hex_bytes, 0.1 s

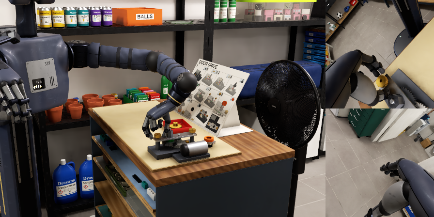R -373 284 909, 0 100 0, 82 0 -58, 96, tips 15 -12 123, 21 106 124, 4 106 125, -13 107 122, -28 104 102. L -18 497 1312, 1 100 0, 99 -1 15, 32, tips 15 -23 124, 24 -70 125, 7 -70 125, -10 -41 60, -22 -40 54. Base. Camera 590, 0 29 96, 100 0 0

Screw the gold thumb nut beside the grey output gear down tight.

8008008008008008000008008008008008008008008008008008008008008008008078038068057ED568A84800800800800800800800800800800800800800800800800800800
